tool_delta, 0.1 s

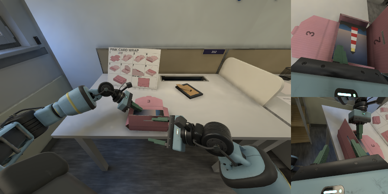R 33 349 233, -80 43 41, 20 -46 86, 70. L -32 392 391, 76 65 -1, -2 0 -100, 0. Base. Camera 1179, 0 61 79, 100 0 0

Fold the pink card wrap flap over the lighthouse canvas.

R492513511500500500502 L493501505499498499500 B500500500
